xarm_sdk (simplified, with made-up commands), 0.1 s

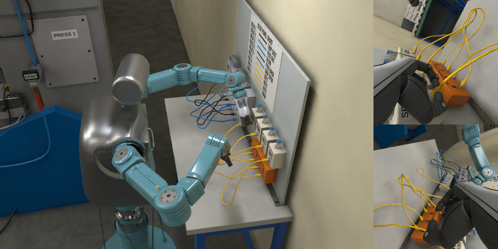R 448 -187 260, 47 0 -88, 0 100 0, 12, tips 17 28 106, 18 66 107, 6 43 74. L 605 89 206, 35 -3 -94, 7 100 0, 1, tips 19 -34 106, 24 -56 107, 7 -45 63. Base. Camera 156 -1201 1245, 10 79 -61, 99 -14 -2
right.set_servo_cartesian([448.1, -186.6, 260.4, -179.9, 27.8, -180.0])
right.set_gripper_position(102)
right.move_thumb(17.2, 28.1, 106.4)
right.move_index(17.7, 65.9, 107.1)
right.move_middle(6.4, 43.5, 74.1)
left.set_servo_cartesian([605.2, 88.9, 206.4, -179.8, 20.4, 176.1])
left.set_gripper_position(13)
left.move_thumb(19.3, -34.0, 106.1)
left.move_index(23.9, -56.2, 107.0)
left.move_middle(6.5, -44.7, 62.8)
base.move(0.0, 0.0, 0.0)

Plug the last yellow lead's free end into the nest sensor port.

right.set_servo_cartesian([448.2, -187.2, 260.2, -180.0, 27.8, -180.0])
right.move_thumb(17.5, 27.7, 106.2)
right.move_index(17.7, 66.0, 107.2)
right.move_middle(5.9, 43.5, 74.2)
left.set_servo_cartesian([605.9, 86.7, 206.4, -179.8, 20.4, 175.1])
left.set_gripper_position(0)
left.move_thumb(19.3, -52.0, 96.1)
left.move_index(21.9, -42.2, 97.0)
left.move_middle(6.5, -44.7, 62.9)
base.move(-0.1, 0.0, 0.0)
